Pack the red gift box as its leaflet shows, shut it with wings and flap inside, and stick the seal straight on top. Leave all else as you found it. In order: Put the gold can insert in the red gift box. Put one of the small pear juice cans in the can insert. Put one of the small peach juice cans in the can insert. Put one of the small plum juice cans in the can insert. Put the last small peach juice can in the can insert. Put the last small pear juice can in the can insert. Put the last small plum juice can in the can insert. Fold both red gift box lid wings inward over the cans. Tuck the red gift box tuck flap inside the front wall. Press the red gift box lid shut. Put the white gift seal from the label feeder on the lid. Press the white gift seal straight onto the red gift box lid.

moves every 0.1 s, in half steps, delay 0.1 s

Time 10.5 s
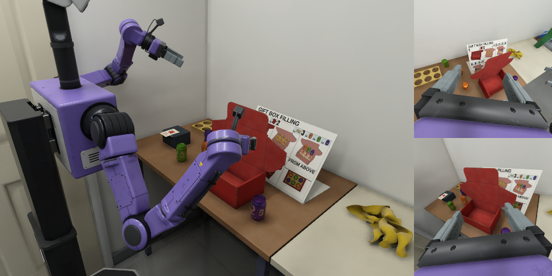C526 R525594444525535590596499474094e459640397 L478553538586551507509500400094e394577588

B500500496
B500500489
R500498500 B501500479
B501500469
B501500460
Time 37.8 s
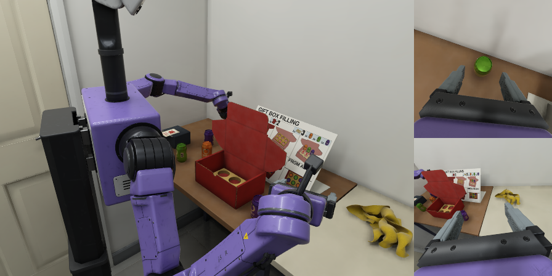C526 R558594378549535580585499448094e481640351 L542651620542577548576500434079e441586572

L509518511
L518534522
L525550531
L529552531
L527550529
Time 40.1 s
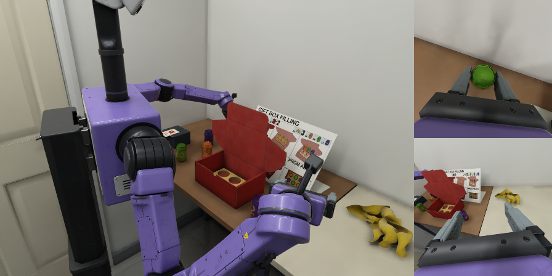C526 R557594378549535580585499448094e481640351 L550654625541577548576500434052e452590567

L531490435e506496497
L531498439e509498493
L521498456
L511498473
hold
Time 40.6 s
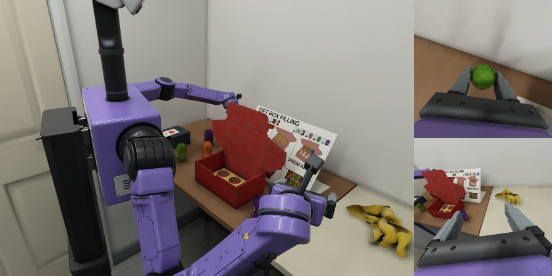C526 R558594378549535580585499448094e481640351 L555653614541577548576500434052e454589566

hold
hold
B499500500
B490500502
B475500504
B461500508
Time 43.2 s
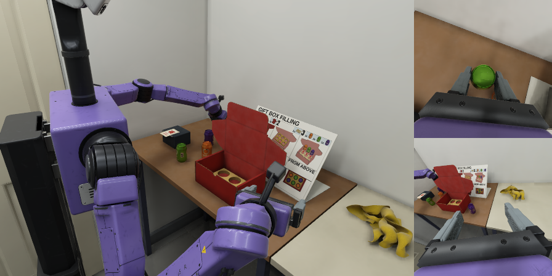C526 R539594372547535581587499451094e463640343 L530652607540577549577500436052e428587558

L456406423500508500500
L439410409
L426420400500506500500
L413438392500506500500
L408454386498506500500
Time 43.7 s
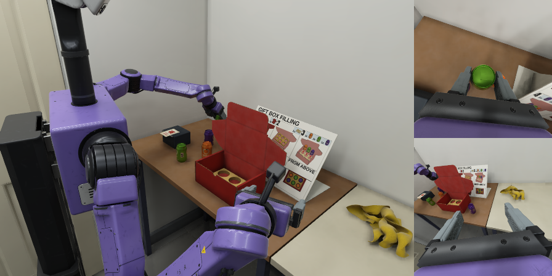C526 R539594372547535581587499451094e463640343 L520635591543577548574500433052e412577565

L406470381498506502500
L409482376
L419492369500506502500
L434500362
L463504355500506500500e510496499
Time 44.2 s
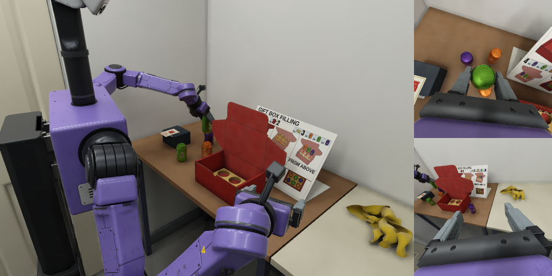C526 R539594372547535581587499451094e463640343 L504630571544577546572500430052e399575567

L492504352e553494494
L526506354500506500500
L553506359500506500500
L574506367500506500500
L588506373500506500500
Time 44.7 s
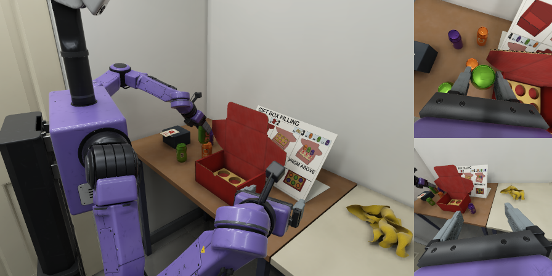C526 R539594372547535581587499451094e463640343 L504631541546577544569500428052e415572563

L597504380500506500500
L603502382500506500500
L603504386498508500500
L600504392498508498500
L584502406
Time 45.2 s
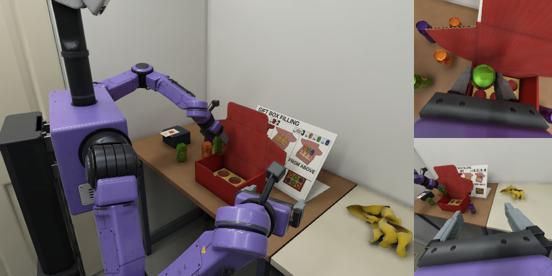C526 R539594372547535581587499450094e463640343 L523632518547578542566501425052e440571549

L566502427500506498500
L541500454
hold
hold
hold
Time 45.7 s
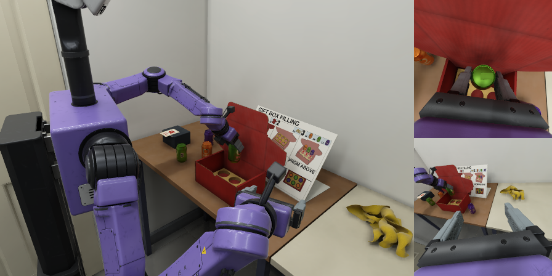C526 R539594372547535581587499451094e463640343 L533633506549577541564500423052e449572541

L500500500
hold
L500504500
L506528505
L509558509
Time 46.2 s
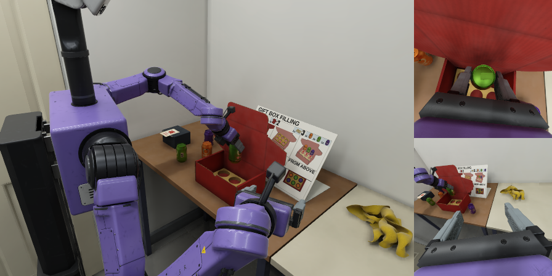C526 R539594372547535581587499451094e463640343 L534633506549577541564500423052e449573541

L509594509
L507614507
L502614502
L500600500
L498580500
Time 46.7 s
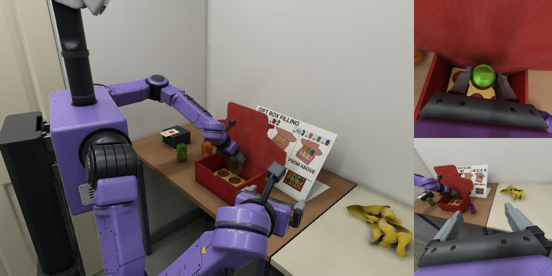C526 R539594372547535581587499451094e463640343 L535652507549577541564500423052e451584539

L498562500
L498540500
L498524500500500500510
L498510500500500500506
hold
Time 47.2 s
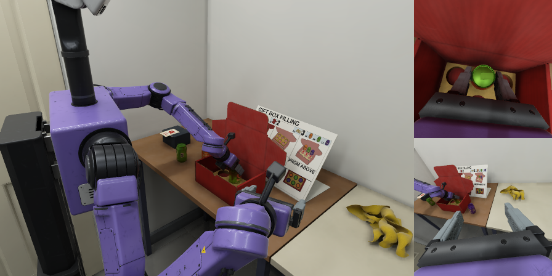C526 R539594372547535581587499451094e463640343 L535662507549577541564500423061e452588538

hold
L500500500
hold
hold
L496474496
L491446493
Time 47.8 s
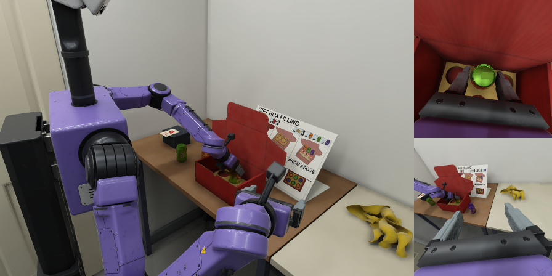C526 R539594372547535581587499451094e463640343 L535662507549577541564500423058e452588538

L487418493
L480408498
L470418513500502500500
L460436534498504502500e457464546
L447464561498506504500e433482567
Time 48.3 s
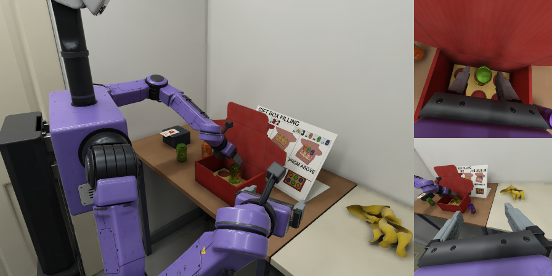C526 R539594372547535581587499451094e463640343 L531646508549577540563500423058e448579543

L437486586497506506506
L427500603497508506500
L422504612495508506506
L421504614495510506500
L421504614495510506506
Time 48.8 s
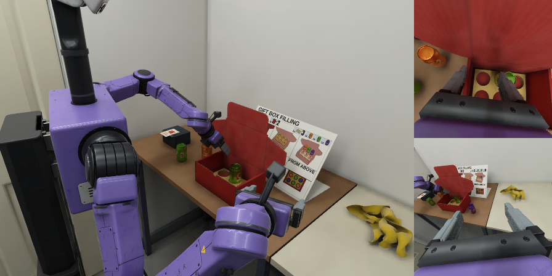C526 R539594372547535581587499451094e463640343 L519645524549579536560500420070e433578555

L423510615497510506500
L423516615497510506500
L428522613495510506500
L432524607495512506500
L446522591495512506500
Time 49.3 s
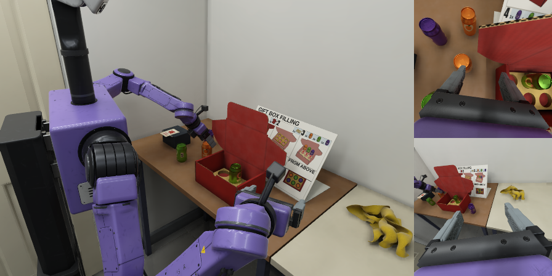C526 R539594372547535581587499451094e463640343 L503648549548582530553500415076e404580566

L458520570497510506503
L473514543498506504500
L488508523
L495502510
hold
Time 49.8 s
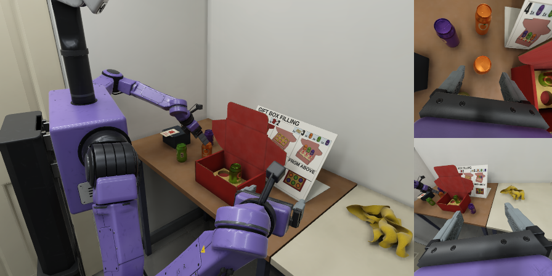C526 R539594372547535581587499451094e463640343 L498650558548584526549500413079e395580567

hold
hold
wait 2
L511518507
L523538514
L530554519e534522498
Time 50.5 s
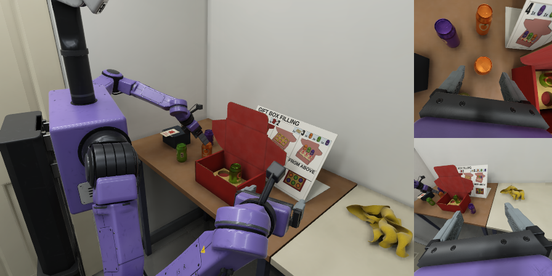C526 R539594372547535581587499451094e463640343 L499652559548584526549500413079e396581567

L532558519
L530554517
L527544515
L517530510
L509518507500502500460
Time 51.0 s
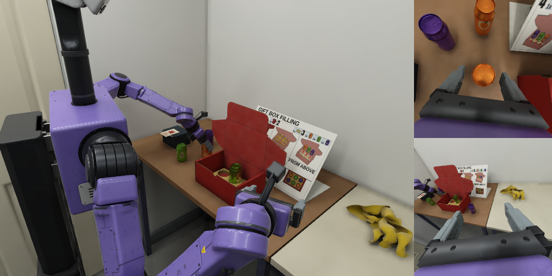C526 R539594372547535581587499451094e463640343 L505662562547584526549500413079e403585567

L504508502500502500460
L502504502500500500460
L500504502500500500490
L500504502500500500490
L500504502500500500490
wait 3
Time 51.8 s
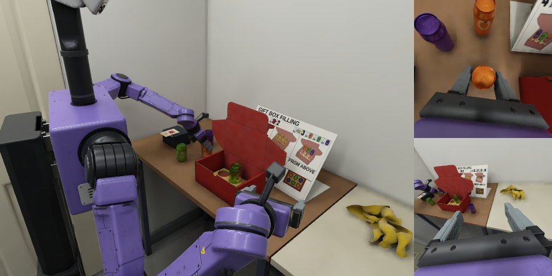C526 R539594372547535581587499451094e463640343 L505663563548584526548500413052e404585566

hold
L500478502
L496450500
L490420495500496500500
L477402486500492500500
L463400466500488500500
L456406445500482500500
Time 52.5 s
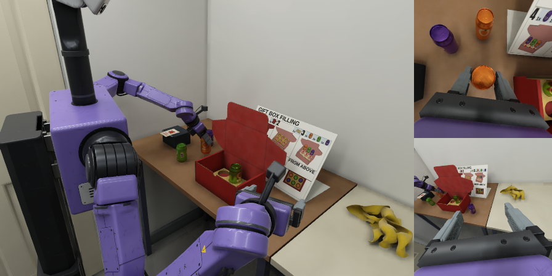C526 R539594372547535581587499451094e463640343 L503650561547584528551500414052e399580567

L470416422500480500500
L494424407500480500500
L527434394500482500500
L552446389502484500500
L570460389502484500500
